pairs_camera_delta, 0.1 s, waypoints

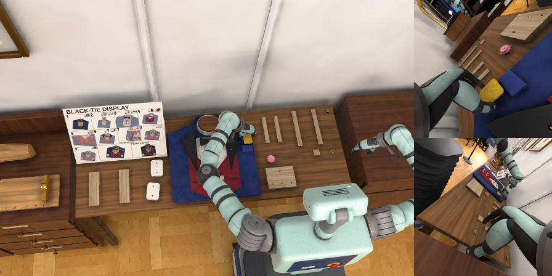R 687 62 1925, -3 41 91, -100 -10 1, 40, tips 13 3 104, 12 76 105, 6 36 63. L 191 -8 2038, 0 40 92, -99 12 -6, 23, tips 13 -15 105, 13 -64 106, 6 -37 54. Base. Camera 2761, 3 -40 -91

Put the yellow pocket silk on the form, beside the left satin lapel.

R: position x=+0 y=+0 z=+0 grip=+1 thumb thumb_x=+0 thumb_y=+0 thumb_z=+0 index index_x=+0 index_y=+1 index_z=+0 middle middle_x=+0 middle_y=+0 middle_z=-1 | L: position x=-4 y=+0 z=+2 rotation rx=+0.0 ry=+0.0 rz=+0.4 grip=-14 thumb thumb_x=+0 thumb_y=-7 thumb_z=-1 index index_x=+1 index_y=+7 index_z=-1 middle middle_x=+0 middle_y=+0 middle_z=+0 | base forward=+0 left=-1 turn_left=+0.0
